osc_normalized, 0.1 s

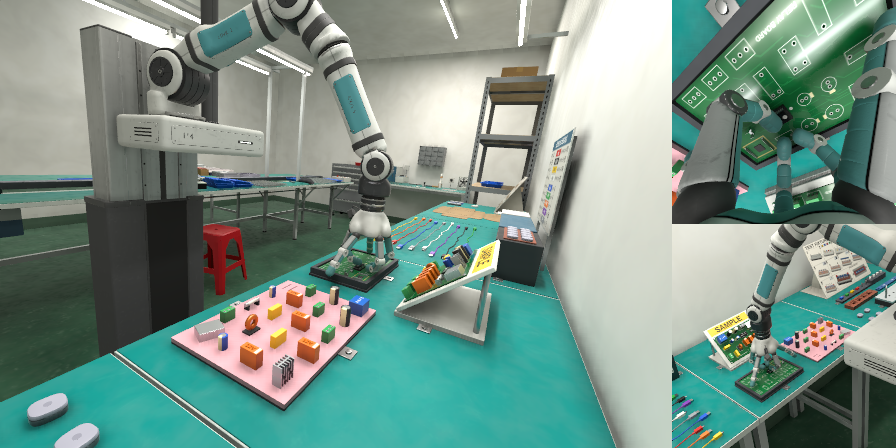R 579 141 10, -1 0 -100, 100 1 -1, 20, tips 0 -17 128, 113 -37 129, 11 15 132, -11 15 132, -112 -36 129. Base. Camera 850 -523 275, -47 86 -22, 86 50 9

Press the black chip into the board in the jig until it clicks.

[-0.001, 0.002, 0.007, 0.006, -0.003, 0.000, 0.73, 0.000, 0.000, 0.000, 0.000, 0.000, 0.000, 0.000, 0.000, 0.000, 0.000, 0.000, 0.000, 0.000, 0.000, 0.000, 0.000, 0.000, 0.000]
